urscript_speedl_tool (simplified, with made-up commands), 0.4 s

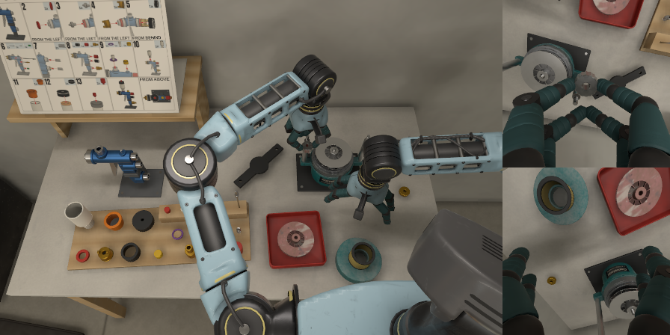R 223 857 379, 1 100 2, -92 0 40, 112, tips 18 -73 127, 19 72 128, -19 72 128, -19 -72 128. L 101 804 531, 0 100 -1, -97 0 -22, 20, tips 18 18 130, 19 -19 131, -19 -5 127, -19 5 127. Base. Camera 1032, -4 87 49, 100 4 0

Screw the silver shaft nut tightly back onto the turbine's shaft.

right: speedl(in_tool([0.095, -0.105, 0.101, -0.01, 0.00, 1.01]), a=5)
right: rq_move(0)
right: set_thumb([0.000, 0.000, 0.000])
right: set_index([0.000, 0.000, 0.000])
right: set_middle([0.000, 0.000, 0.000])
right: set_ring([0.000, 0.000, 0.000])
left: speedl(in_tool([-0.025, -0.145, 0.110, 0.00, 0.00, -0.37]), a=5)
left: rq_move(243)
left: set_thumb([0.000, 0.000, 0.000])
left: set_index([0.000, 0.000, 0.000])
left: set_middle([0.000, 0.000, 0.000])
left: set_ring([0.000, 0.000, 0.000])
set_base([0.000, 0.000, 0.000])
